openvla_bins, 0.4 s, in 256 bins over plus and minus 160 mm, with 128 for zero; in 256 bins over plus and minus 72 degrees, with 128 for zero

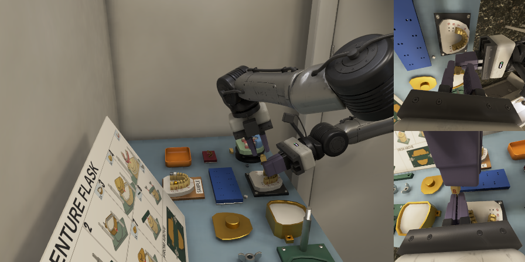R 185 94 858, -90 42 -6, -22 -34 92, 1. L 159 40 849, 37 85 37, 93 -31 -22, 21. Base. Camera 501, -1 -92 -39

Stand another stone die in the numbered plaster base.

128 128 128 128 128 128 0 132 138 132 128 128 128 57 128 128 128
